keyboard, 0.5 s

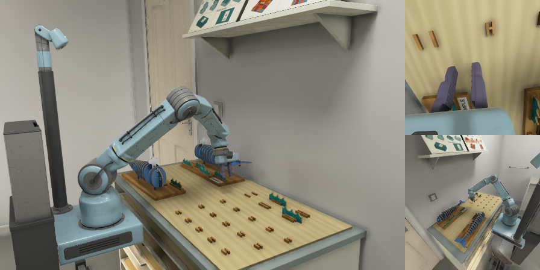R 88 450 1390, 13 96 -24, -86 -1 -52, 24. Base. Camera 1362, 0 19 98, 100 2 0

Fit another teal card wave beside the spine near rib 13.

> d105 f6 s43 k1 e1 l1
